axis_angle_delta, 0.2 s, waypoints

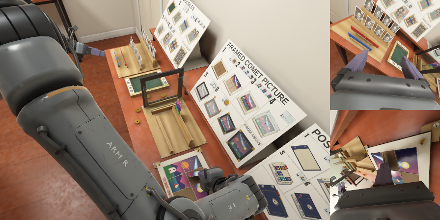R 314 -464 58, 24 57 -79, -46 -65 -60, 0. L 394 327 172, 80 -26 -53, -8 -94 34, 94. Base. Camera 19 -565 807, 43 45 -78, 71 -70 -1

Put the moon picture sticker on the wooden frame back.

right position: 0.0 -0.1 -0.4; rotation: 0.15 -0.93 -0.34 0.3
left position: 0.0 0.0 0.0
base: 0.0 0.0 0.0
